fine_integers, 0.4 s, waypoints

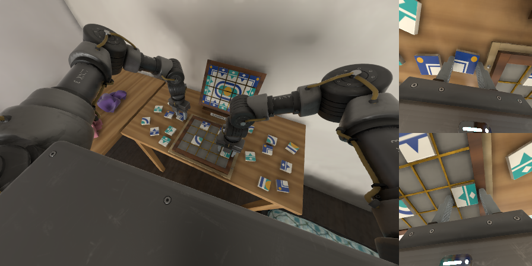R 418 -13 814, 0 0 -100, -10 -100 0, 58. L 567 293 801, 0 0 -100, -21 -98 0, 47. Base. Camera 116 23 1417, 51 17 -84, 33 -95 0
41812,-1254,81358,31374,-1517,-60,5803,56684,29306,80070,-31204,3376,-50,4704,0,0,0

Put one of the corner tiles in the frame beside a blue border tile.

43315,-4508,84398,31377,-1451,-41,5803,56349,27619,83390,-31376,-936,-59,4103,-1,1,0
